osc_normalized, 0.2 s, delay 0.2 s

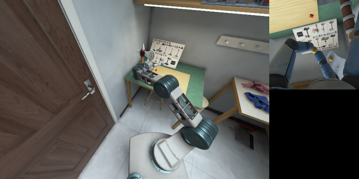R 750 5 233, 76 -41 -51, 63 25 74, 11, tips 0 -15 158, 116 0 145, 0 15 157, -116 0 145. Base. Camera 17 163 764, 64 0 -77, 0 -100 0

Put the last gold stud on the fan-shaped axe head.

[0.119, 0.114, 0.138, 0.127, -0.345, -0.068, 1.00, 0.000, 0.000, 0.000, 0.000, 0.000, 0.000, 0.000, 0.000, 0.000, 0.000, 0.000, 0.000, 0.000, 0.000, 0.000]
